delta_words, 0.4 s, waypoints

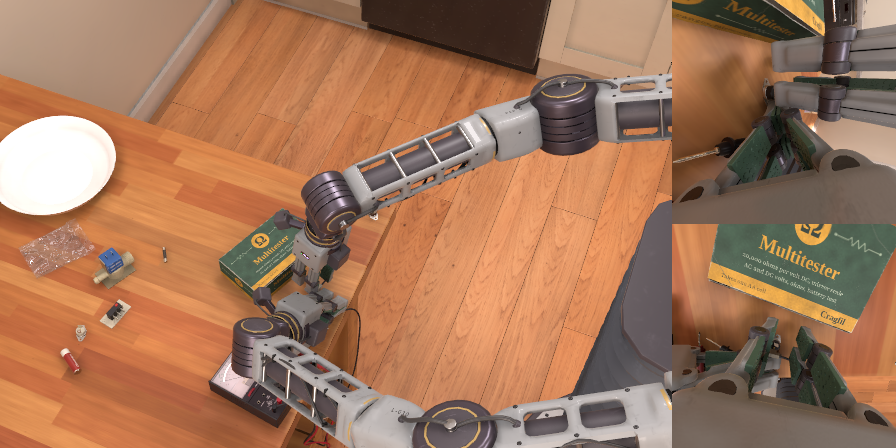R -55 1386 877, -15 99 6, 65 5 76, 27. L -25 1411 837, 48 56 68, 26 -83 49, 0. Camera 1429, -1 82 58, 100 1 0

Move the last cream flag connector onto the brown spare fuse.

R left 2 up 15 away 1 tipaway 0 close 27 L right 2 down 25 near 1 tipnear 2
